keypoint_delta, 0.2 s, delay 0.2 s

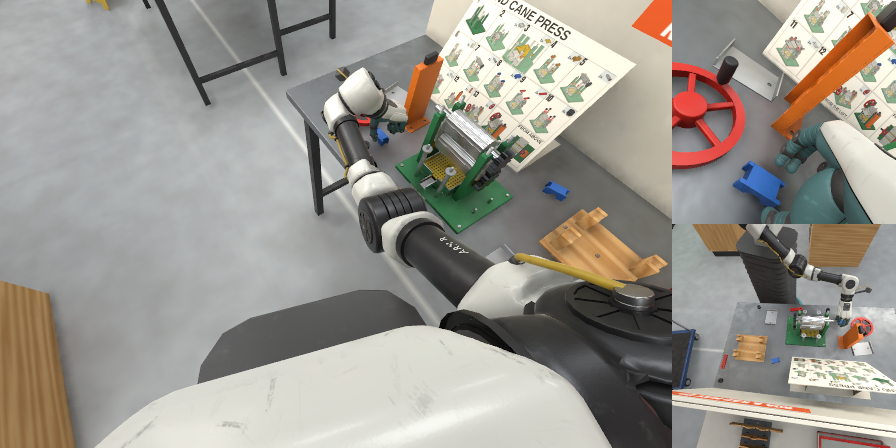R 140 599 602, 2 100 2, 83 -3 56, 43, tips 15 18 124, 23 76 125, 6 77 125, -10 40 67, -22 39 60. Base. Camera 638, 1 89 46, 100 -1 0

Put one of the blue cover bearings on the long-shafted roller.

R500513499497499499504499504t500500500i500500500m500500501r500500500l500500500 B500500500
